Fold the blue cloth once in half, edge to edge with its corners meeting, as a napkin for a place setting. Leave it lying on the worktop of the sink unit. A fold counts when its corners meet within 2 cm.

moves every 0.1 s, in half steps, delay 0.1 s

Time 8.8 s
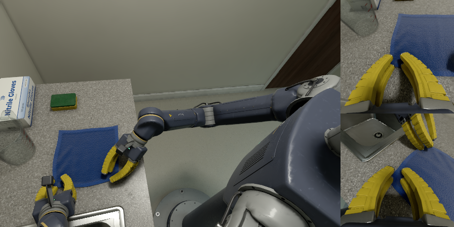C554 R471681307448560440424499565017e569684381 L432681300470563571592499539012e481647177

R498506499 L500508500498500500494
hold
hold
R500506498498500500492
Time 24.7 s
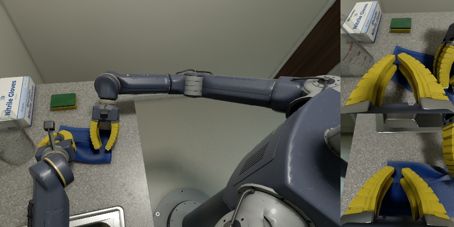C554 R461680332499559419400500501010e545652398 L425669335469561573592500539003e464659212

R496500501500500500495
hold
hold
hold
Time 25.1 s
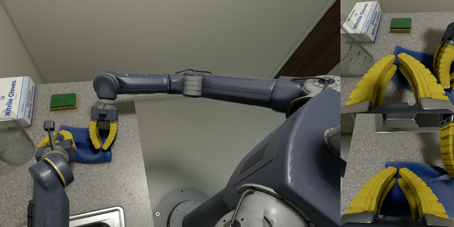C554 R460680332499559419400500501003e545652397 L425669335469561573592500539003e464659212

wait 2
R500494500
R500486500
R500476500
R500470500
R500480500
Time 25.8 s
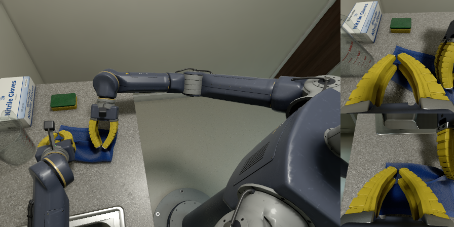C554 R460676332499559419400500501003e544650399 L425669335469561573592500539003e464659212

R500492500
hold
hold
R501496520 L498504517
R502492543 L495508538
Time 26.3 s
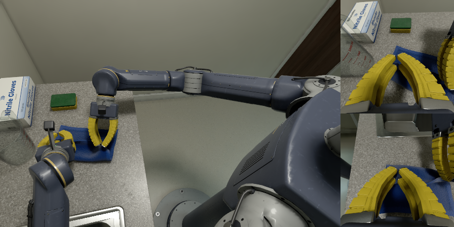C554 R460674332499559419400500501003e544650399 L425669335469561573592500539003e464659212

R504498567 L492522560502500501500
R508508574 L490534566
R506520566 L492540558
R501524547e509502510 L496532540
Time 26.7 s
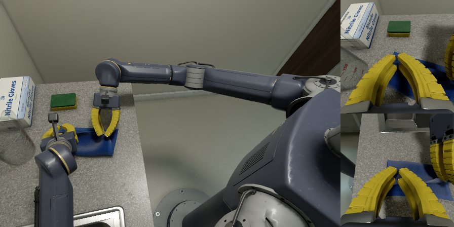C554 R461675347499559419400500502003e548646406 L423674347469560574592500539003e464666225

R501516522 L498518519
L499506506
R500502502
hold
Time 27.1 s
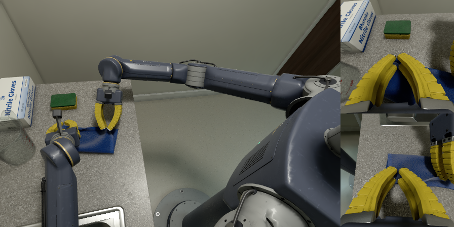C554 R462677351499559419400500501003e548647406 L423678351469560574592500539003e464667228

R500500500
hold
L499500502
L499500506
L500500508
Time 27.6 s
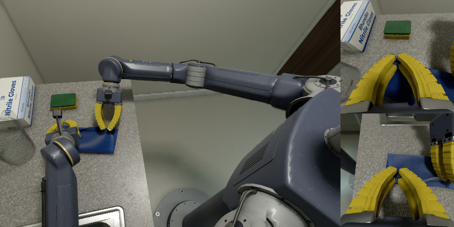C554 R461678351499559419400500501003e548647406 L423678352469560574592500539003e464667229

L500500508
L499500506
L499500504
hold
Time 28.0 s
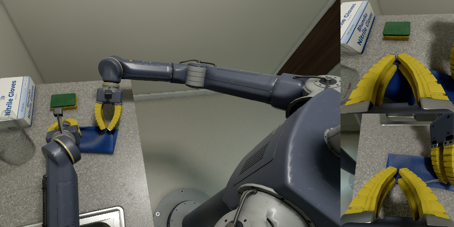C554 R461678351499559419400500501003e548647406 L423678353469560574592500539003e464667230

hold
hold
R500500500500500500519 L500500500502500500519
hold
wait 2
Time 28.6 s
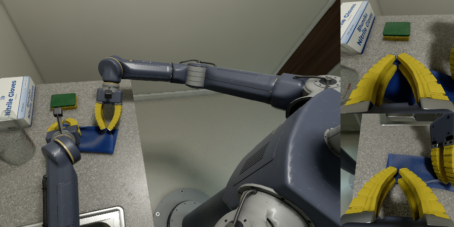C554 R461678351499559419400500501003e548647406 L423678353469559574592500539003e464668230

hold
hold
hold
hold
